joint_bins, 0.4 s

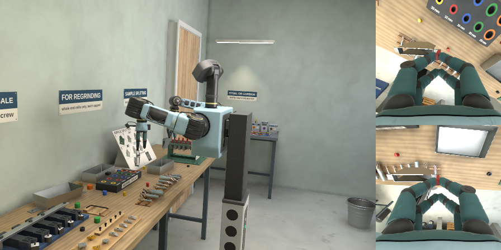R joints 103 85 -89 123 -76 96 -52, 373 -317 268, 0 12 -99, 2 -99 -12, 0, tips 19 -8 130, 19 7 130, -19 4 131, -19 -5 130. L joints 105 10 -99 86 -74 91 13, 441 -9 246, -5 9 -99, 48 -87 -10, 0, tips 19 6 130, 19 -9 131, -19 -4 130, -19 5 130. Torso joints 779. Base. Camera -320 1552 623, 30 -94 -14, -95 -31 5

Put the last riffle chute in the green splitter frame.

128 127 128 128 128 128 129 0 128 128 128 128 128 128 128 128 128 128 128 128 131 96 140 116 127 137 78 0 128 128 128 128 128 128 128 128 128 128 128 128 128 128 128 128
